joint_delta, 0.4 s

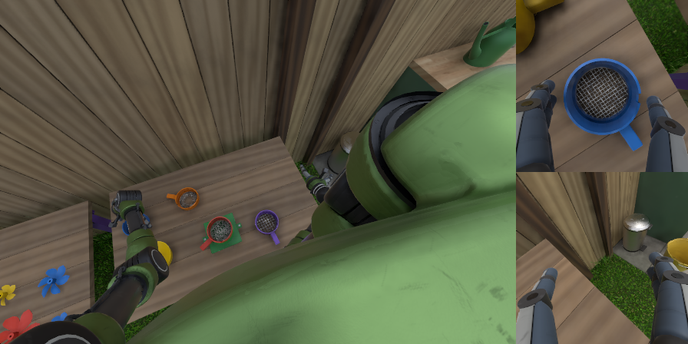R joints 72 -26 98 72 -64 21, 317 -483 125, 55 -59 -60, -78 -62 -10, 126, tips 0 -75 146, 12 74 147, -12 74 147. L joints 8 17 55 -45 -55 -129, 542 389 46, -22 22 -95, 71 70 0, 126, tips 0 75 146, 12 -74 147, -12 -74 147. Torso joints 722. Base. Camera 87 -30 987, 39 -22 -90, -49 -87 0

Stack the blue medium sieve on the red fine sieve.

L500510461485522526500t500500500i500500500m500500500
